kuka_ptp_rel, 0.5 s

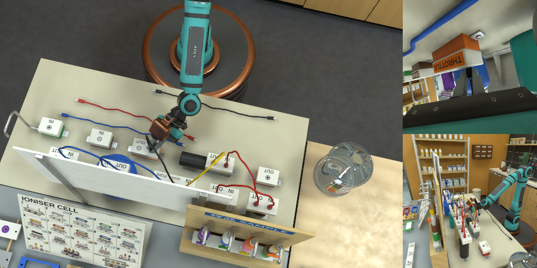R joints -21 -4 130 -99 35 119, 697 109 854, 87 -27 -42, 30 95 1, 13. Base. Camera 1116 418 2494, -32 -10 -94, -43 90 5

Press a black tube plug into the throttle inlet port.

PTP_REL {A1 -0.14, A2 -0.44, A3 -0.10, A4 0.37, A5 0.19, A6 -0.54}
GRIP(26.6)
